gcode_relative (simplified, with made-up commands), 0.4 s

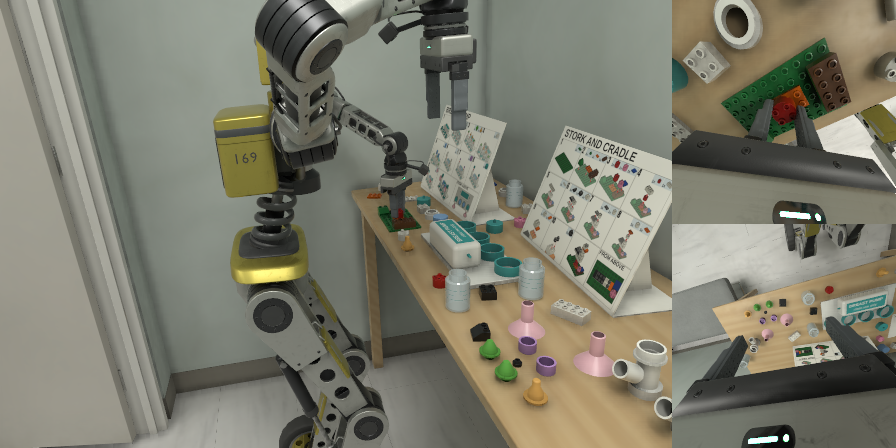R 269 -300 413, 0 0 -100, 0 100 0, 110. L 327 316 32, 0 0 -100, -68 -73 0, 31. Base. Camera 7 -1075 552, 9 93 -36, 99 -12 -9

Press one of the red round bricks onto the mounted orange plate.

T2 G91 G1 X-1.2 Y0.8 Z-4.5 A-0.1 B0.2 C0.0 S0.2
